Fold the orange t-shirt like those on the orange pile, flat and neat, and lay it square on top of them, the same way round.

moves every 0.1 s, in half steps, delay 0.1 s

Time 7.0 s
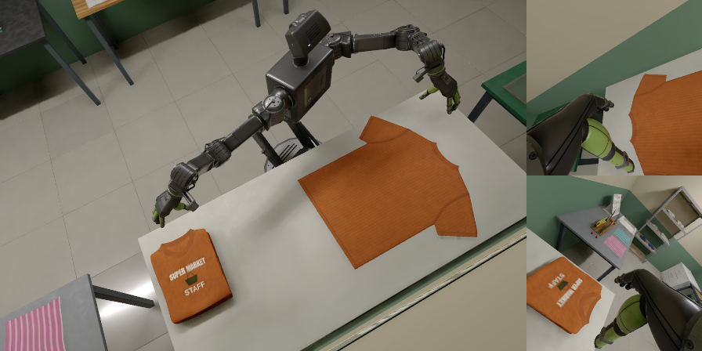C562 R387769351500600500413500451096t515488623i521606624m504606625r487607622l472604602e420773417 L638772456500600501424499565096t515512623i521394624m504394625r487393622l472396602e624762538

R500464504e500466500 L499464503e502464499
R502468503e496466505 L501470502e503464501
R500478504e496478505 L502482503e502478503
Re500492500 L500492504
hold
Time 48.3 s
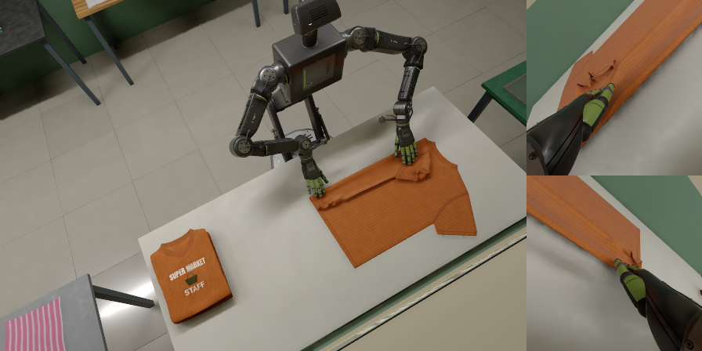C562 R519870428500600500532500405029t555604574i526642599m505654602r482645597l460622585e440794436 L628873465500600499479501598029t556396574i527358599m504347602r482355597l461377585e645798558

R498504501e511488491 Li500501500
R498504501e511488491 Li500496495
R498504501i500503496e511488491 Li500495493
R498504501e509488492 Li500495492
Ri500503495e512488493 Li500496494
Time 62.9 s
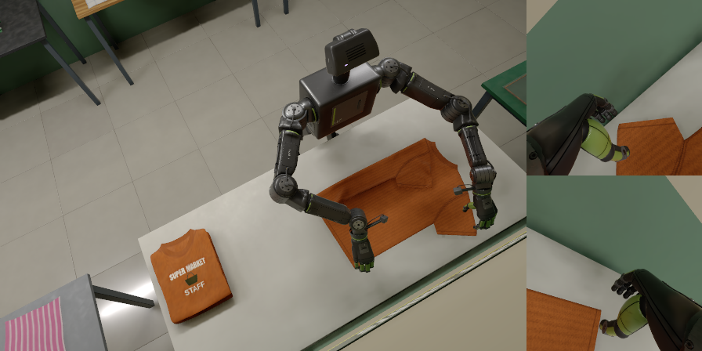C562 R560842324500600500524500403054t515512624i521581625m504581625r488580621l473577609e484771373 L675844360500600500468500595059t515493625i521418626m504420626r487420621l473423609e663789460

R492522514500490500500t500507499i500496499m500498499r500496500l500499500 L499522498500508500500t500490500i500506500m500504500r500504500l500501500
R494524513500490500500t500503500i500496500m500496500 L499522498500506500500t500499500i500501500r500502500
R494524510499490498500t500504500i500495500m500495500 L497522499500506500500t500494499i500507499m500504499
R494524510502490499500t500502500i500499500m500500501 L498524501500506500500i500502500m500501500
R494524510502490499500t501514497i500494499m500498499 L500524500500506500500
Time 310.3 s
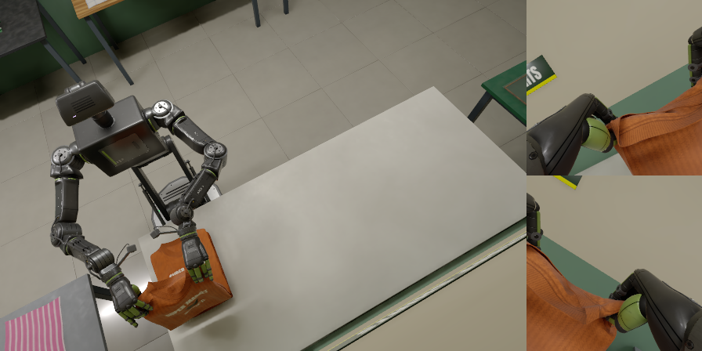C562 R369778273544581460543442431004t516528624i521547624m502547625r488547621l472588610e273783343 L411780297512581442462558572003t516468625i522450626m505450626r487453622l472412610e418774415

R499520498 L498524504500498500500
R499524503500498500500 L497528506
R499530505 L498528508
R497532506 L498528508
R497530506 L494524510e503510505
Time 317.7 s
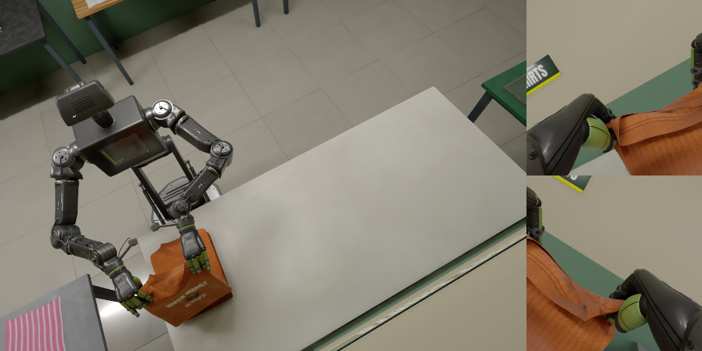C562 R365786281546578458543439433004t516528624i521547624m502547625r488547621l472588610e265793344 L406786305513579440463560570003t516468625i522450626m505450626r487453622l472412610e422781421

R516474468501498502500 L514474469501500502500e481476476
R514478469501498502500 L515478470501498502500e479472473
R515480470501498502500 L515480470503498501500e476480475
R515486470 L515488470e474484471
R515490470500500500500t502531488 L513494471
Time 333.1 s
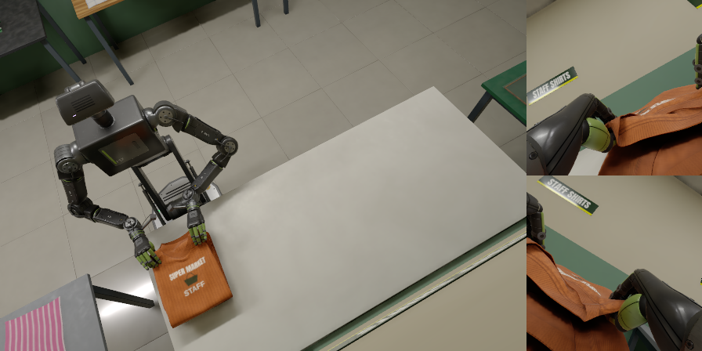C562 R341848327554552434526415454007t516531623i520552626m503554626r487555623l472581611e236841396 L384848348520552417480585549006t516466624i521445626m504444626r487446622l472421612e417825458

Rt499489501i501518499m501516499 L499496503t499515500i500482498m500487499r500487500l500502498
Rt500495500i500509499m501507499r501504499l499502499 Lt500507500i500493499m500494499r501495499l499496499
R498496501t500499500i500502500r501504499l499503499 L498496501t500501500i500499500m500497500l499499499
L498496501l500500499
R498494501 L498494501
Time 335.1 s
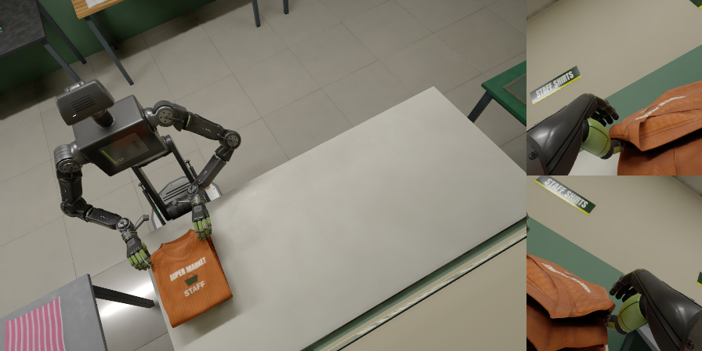C562 R332846326554552434526415454035t515522624i521571625m504572625r488572621l472574609e229839396 L390846354520552417480585549034t515478624i521428625m504429625r487428622l473426609e421822464

R477498500 L513498518
R478498501 L513498518
R478498501 L513496518
R480498502 L510498517
R480496502 L510498517
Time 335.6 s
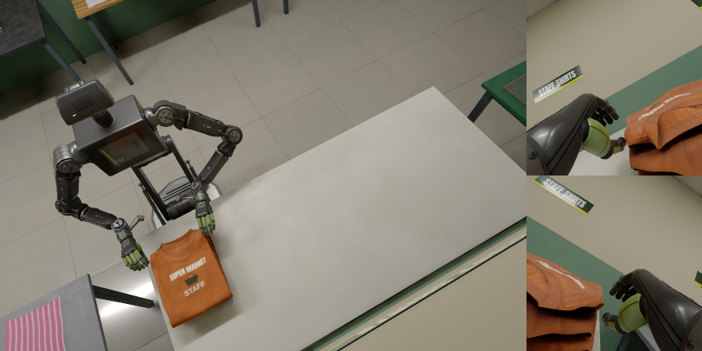C562 R326846326554552434526415454035t515522624i521571625m504572625r488572621l472574609e223835397 L394846359520552417480585549034t515478624i521428625m504429625r487428622l473426609e424818469

R482496501 L509496516
R483498503 L508498514
R486500504 L507498512
R488498503 L504498511
hold
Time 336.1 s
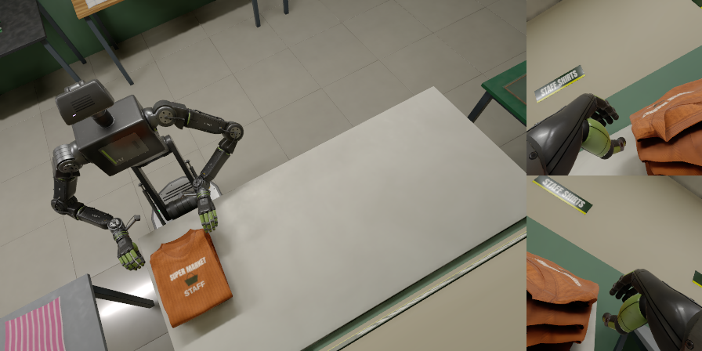C562 R322846326554552434526415454035t515522624i521571625m504572625r488572621l472574609e219833398 L396846362520552417480585549034t515478624i521428625m504429625r487428622l473426609e425816472

hold
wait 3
R498500501
hold
hold
R500498500
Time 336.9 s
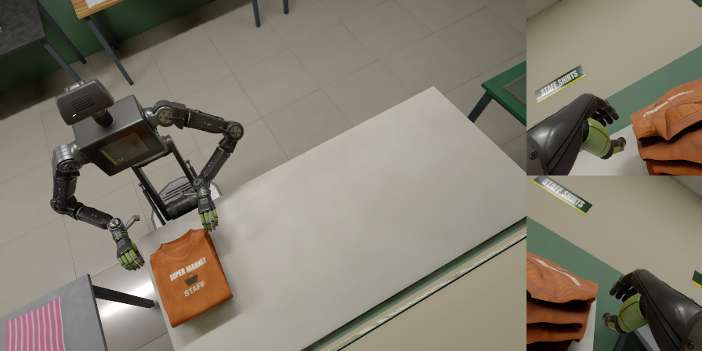C562 R322846326554552434526415454035t515522624i521571625m504572625r488572621l472574609e219833398 L396846362520552417480585549034t515478624i521428625m504429625r487428622l473426609e425816472

hold
R500494500t500494500i500506500m500505500r500506500l500506500e498496492 L501494502t500506500i500494500m500493500r500494500l500494500
R499474498504500507500t500482500i500518500m500516501r500517500l500518499e490484478 L503474501506500499500t500518500i500482500m500482500r500483500l500482499
R498450497508500514500t500472500i500528500m500523502r500529500l499526495e482470462 L503450501515502498500t500529500i500472500m500471500r500471500l499474495
R500436496510498517500t500476499i500525499m500526500r500525501l500523493e479456440 L502434499521502497500t501525499i500475499m500475500r501475501l500477493
R501434495511496519500t500483498m500520499r500517499e482444425 L504430495523502496500t500517498i500486499m500482499r500483499
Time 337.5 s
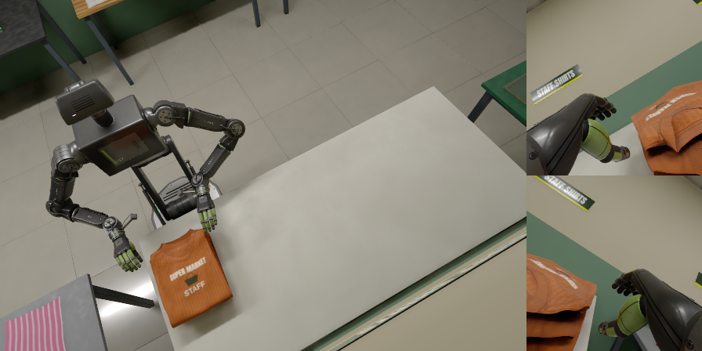C562 R322839325550558436531419451078t515500625i521595626m504591627r488595622l472596606e217830394 L397839362520558421480581555080t515500625i521405626m504406626r487405622l472404606e427813473

R502442492517496520500t500491498i500506499r500508499 L503440494525502499500t500508498i500494499r500493499
R506450490519498521500i500504499 L505448493527502503500i500497499m500497500
R509454488524498521500m500501500 L507452489529502506500
R511454487526498522500 L508454486532502507500r500499500e520446467
R513456483526500522500 L508456482533502509500e516448460
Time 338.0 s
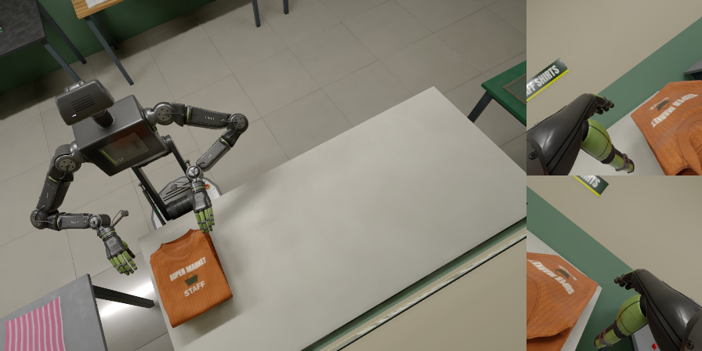C562 R323824322538578450548438438096t515488623i521604625m504607625r488607621l472604603e217813371 L399824360517578440480563575096t515512623i521395624m504394625r487394622l472397603e435797467

R518458480528500521500 L508460477533500509500e512450454
R524460477528500521500 L506462471535500508500
R527462475528498521500 L509466467535502508500
R529468474528498521500 L507470464533502509500
R532470472525500520500 L506472462531500510500
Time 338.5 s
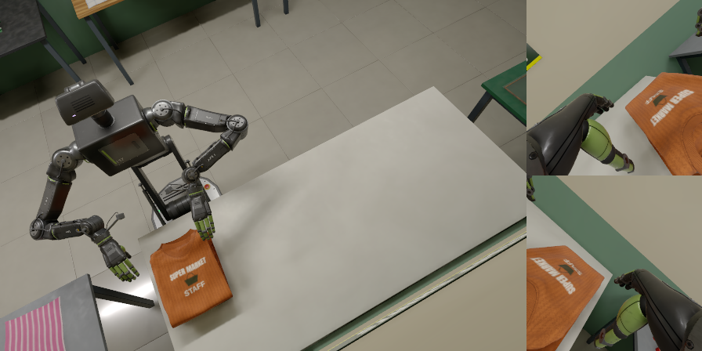C562 R329815316521594473558466426096t515488623i521604625m504607625r488607621l472604603e232804355 L401815352510594466476535591096t515512623i521394624m504394625r487393622l472397603e436785453

R532476472524500518500 L505476460530500508500
R532482472522500517500 L506482459529500506500
R531486473521500516500 L506486462526500506500
R531488473520500514500 L504488463523500508500
R528492477517500513500 L505492465520500507500
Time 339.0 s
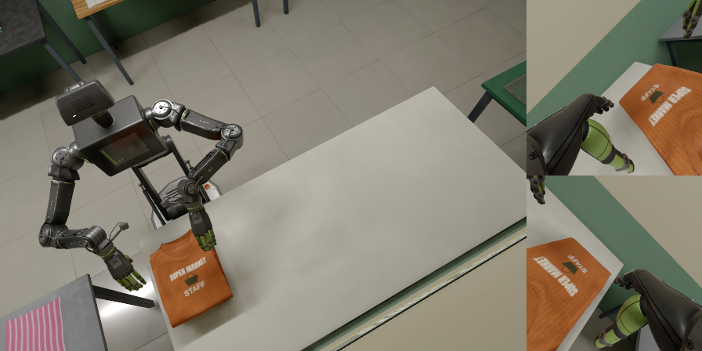C562 R338811309505600494562492422096t515488623i521604625m504607625r488607621l472604603e251796346 L403810342502600492475509596096t515512623i521394624m504394625r487393622l472397603e432779436

R524494481513500511500 L504494470516500504500
R513496490 L503496485508500502500
R503496498501500502500
L498498504
hold
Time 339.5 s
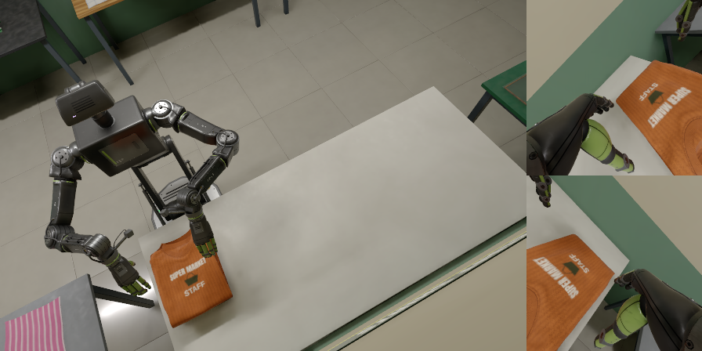C562 R341810306500600500562500422096t515488623i521604625m504607625r488607621l472604603e258793345 L403810338500600500475500597096t515512623i521394624m504394625r487393622l472397603e429777431

R498500501
hold
hold
L498500501
hold
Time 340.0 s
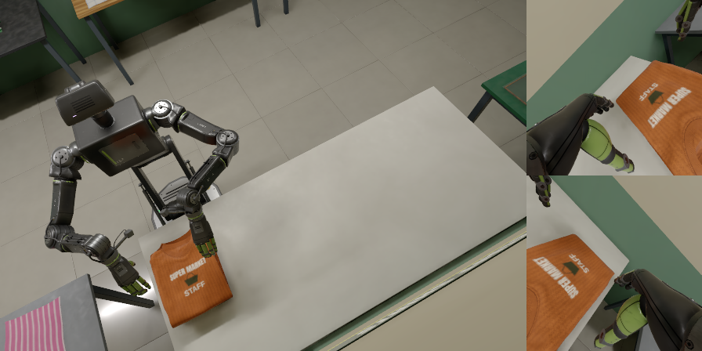C562 R341810306500600500562500422096t515488623i521604625m504607625r488607621l472604603e258794345 L403810338500600499475501597096t515512623i521394624m504394625r487393622l472397603e429777431

hold
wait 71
Lt509495502i500496499m500499500
Lt539471501i502488495m500489498r500496499l499498499
Lt558441486i504474484m500479495r498484493l497496498
Lt548417465i505469477m501461482r497477488l493490493
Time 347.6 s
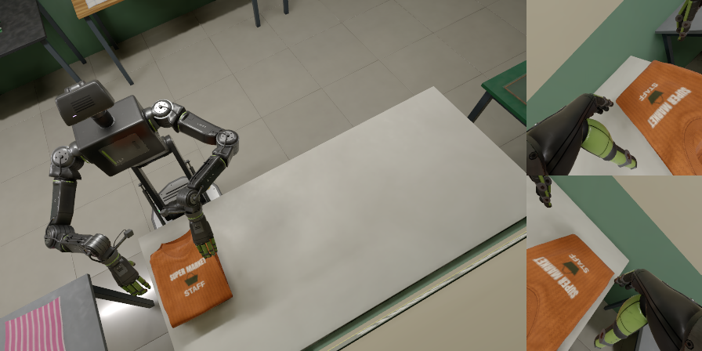C562 R341810306500600500562500422096t515488623i521604625m504607625r488607621l472604603e258794345 L403810338500600499475501597096t529505625i521389622m504391625r487392621l472396603e429777431

Lt507413453i504478482m501468483r496474484l490484486
Lt484440465m501481487r497478483l491483483
Li501496495m500491491l494488487
Lt487491497i500497496r499493493l497495494
Lt493496498l499499498
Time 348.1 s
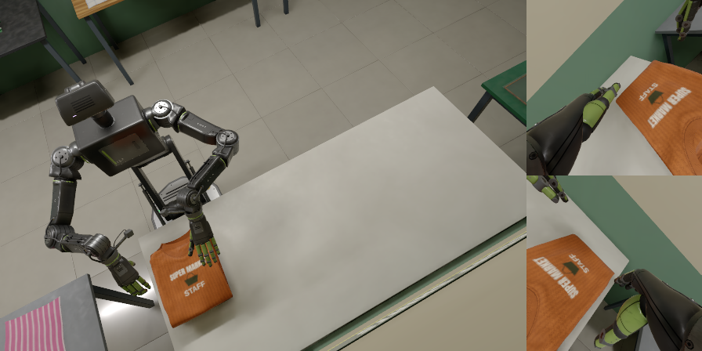C562 R341810306500600500562500422096t515488623i521604625m504607625r488607621l472604603e258794345 L403810338500600499475501597030t561399576i527358599m505349604r483357599l461377586e429777431

Lt496498499l500500499
Lt498499499l500500499
Ll500500499
Rt505503501i500504499 Ll500500499
Rt532523502i501514494m500508499r500503499l499501499 Ll500500499
Rt556553490i503523487m500519495r498513495l497504497 Ll499497496
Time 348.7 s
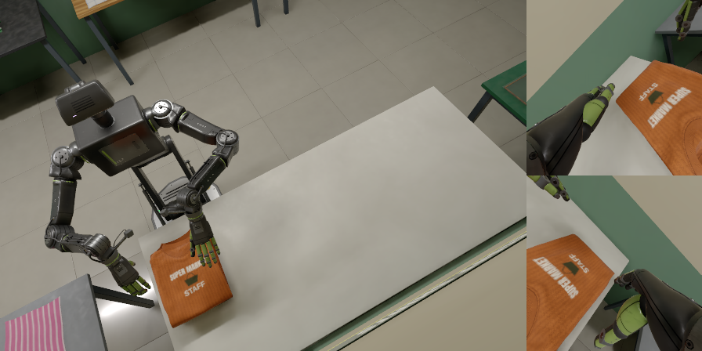C562 R341810306500600500562500422096t516488623i521605624m504607625r488607621l472604603e258794345 L403810338500600499475501597030t555396575i527357597m504347602r482355597l461381590e429777431

Rt553579470i504529480m500533487r497527487l494510493
Rt517588454i504524480m500536480r496527484l490516487
Rt484568461m500521487r496523482l491516486
Ri502508491m500510491l494511489
Rt485512494i501506493m500505494r499507493l497505494
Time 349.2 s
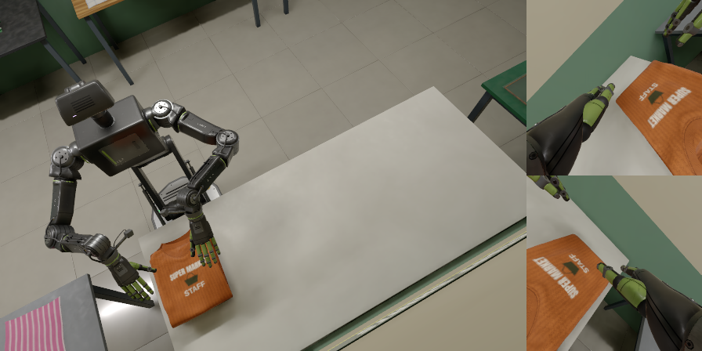C562 R341810306500600500562500422038t572590581i526638604m504648608r483638605l464616594e258794345 L403810338500600499475501597030t555396575i527357597m504347602r482355597l461380589e429777431

Rt494504498i501504495l498502497
R505502497499500498500t498501500l499499500 L500502496
R516512488496500498500i500503496l499504495e507502500 L501512481496500498500
R524524481493500495500t499500500 L500524468492500498500
R528530477492500493500 L500530461490500499500
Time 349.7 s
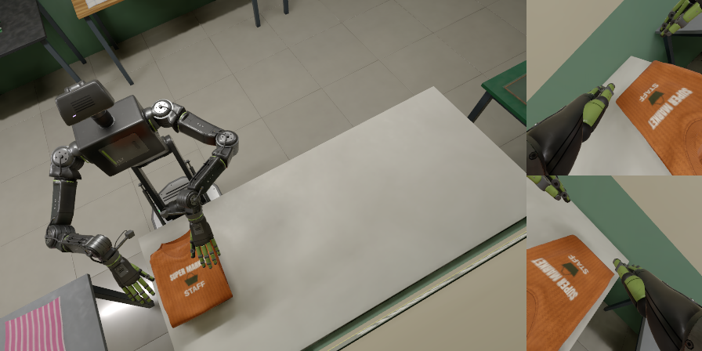C562 R343812304501600498562498422028t556603575i526640601m504653602r482645597l461619590e259794345 L404812335501600498475503597030t555396575i527357597m504347602r482355597l461380589e428779429

R532534475492500493500 L499534459489500497500
R533538474491502492500 L498538457488498495500e482518478
R533542476491502492500l500499501 L498544457486498496500
R531546477488502491500 L499546459486498496500
R531550477488500491500l499502497 L500550463486498496500
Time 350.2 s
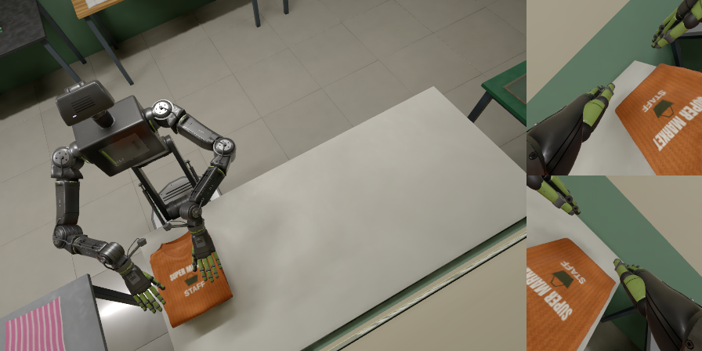C562 R352823297508599490561488421028t555604575i526640601m504653602r482645597l461620589e265800347 L404823322504599487474513596030t555396575i527357597m504347602r482355597l461380589e423785424

R527554479488500491500l499504495 L499552466486498496500
R523554484488502491500 L499556470485498497500
R518556487487502489500 L498556476485498497500
R514556492487500489500 L500558484486498496500
R508556498488502491500 L499556491485500495500e485538502
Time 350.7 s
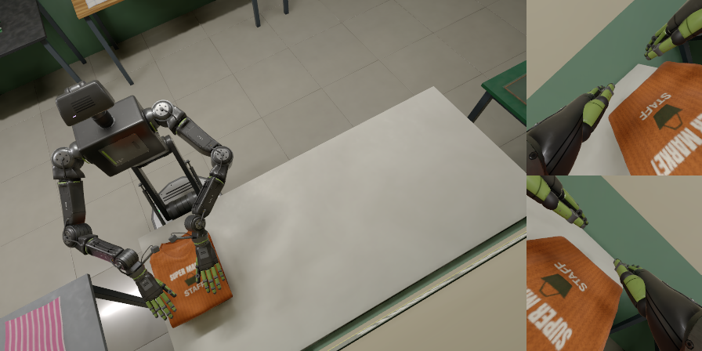C562 R360838291516596479558474423028t555604575i526640601m504653602r482645597l460621588e267809351 L404839313507597475473526593030t555396575i527357597m504347602r482355597l461380588e418796422

R503554501492502493500 L499554498488500495500e487534505
R499554503495500496500l500499500 L498552501493498500500e485530502
R499552503 L498552501
R498548501l500502497 L498550501
R498542501 L500544500
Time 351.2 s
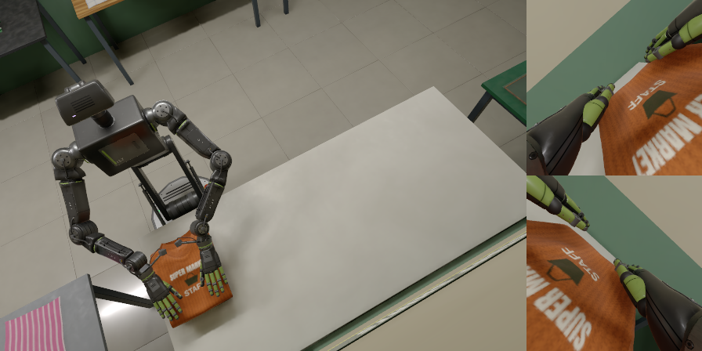C562 R361853290520595474557467424028t555604575i526640601m504653602r482645597l461618591e268816356 L404854312509595469473532591030t555396575i527357597m504347602r482355597l461379588e415804423

R499538503 L501538502
R499526503l499503496 L499526503
R499510503 L499510503
Ri501503496
R498500501i501504495m501500501
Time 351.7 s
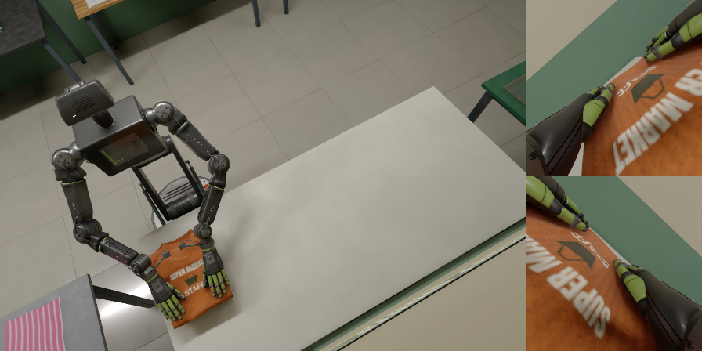C562 R361860290520594474556467424029t555604575i526641600m504653601r482645597l461620589e269818358 L404861312509595469473532591030t555396575i527357597m504347602r482355597l461379588e413807423

Ri501504494
Ri501504493 Ll500498497
hold
Ri501503496
Ri500502497
Rr500499500 L498496501
hold
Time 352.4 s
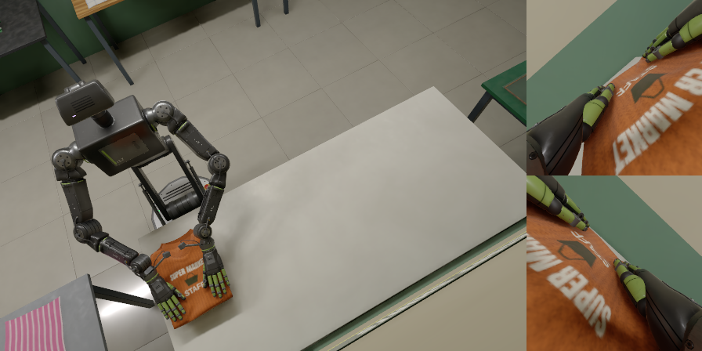C562 R361861290520594474556467424030t555604575i527644597m505654602r483645597l460620589e269818358 L404861312509595469473532591030t555396575i527357597m504347602r482355597l461379588e413807423

Ri500501498 L499496503
Rm500500501
Ri500501498
Ri500502497
Ri501503496r500500501
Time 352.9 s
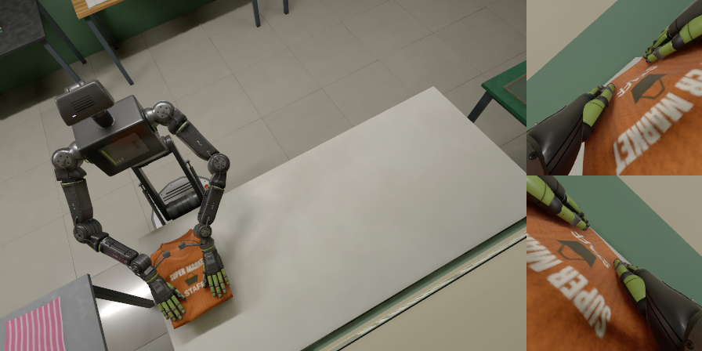C562 R361861290520594474556467424030t555604575i526642599m505654602r483644597l460620588e269818358 L404861312509595469473532591030t555396575i527357597m504347602r482355597l461379588e413807423

Ri501503495m499499500
R498500504i501503495 L498500501
R498502504i500502497 L498502504
R499504503 L498504504l499498497
R499506503 L499506503
